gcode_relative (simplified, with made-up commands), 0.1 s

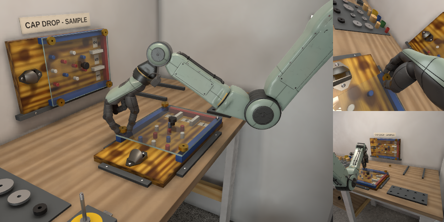R 352 557 63, 0 0 -100, 30 95 0, 18, tips 17 33 149, 31 70 150, 8 71 149, -14 52 67. Base. Camera -454 684 455, 87 -30 -39, -33 -95 0

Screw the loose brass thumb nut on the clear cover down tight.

G91 G1 X0.0 Y0.0 Z0.0 A0.1 B0.0 C-2.1 S3.6
